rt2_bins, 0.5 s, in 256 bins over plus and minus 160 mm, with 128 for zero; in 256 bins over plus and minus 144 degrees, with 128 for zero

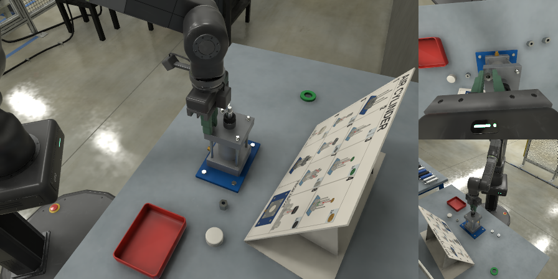R 591 -147 160, 0 0 -100, 61 80 0, 18. Base. Camera 501 -616 660, 12 64 -76, 97 -23 -4

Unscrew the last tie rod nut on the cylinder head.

0 128 128 128 128 128 129 178 128 128 128
